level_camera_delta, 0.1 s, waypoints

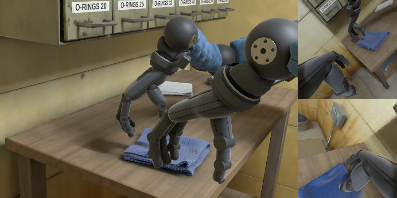R 11 316 775, 21 98 -1, -98 21 3, 53, tips 17 12 123, 27 81 125, 6 82 125, -16 82 121. L 83 264 511, 0 100 0, 77 0 -64, 70, tips 17 -3 123, 27 -90 125, 6 -90 125, -16 -90 121. Camera 1222, 2 31 95, 100 -5 0

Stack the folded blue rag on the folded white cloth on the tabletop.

R496520520500533500499t500500500i501500500m500500500r500500500 L500499500501498500500t500500500i500500500m500500500r500500500
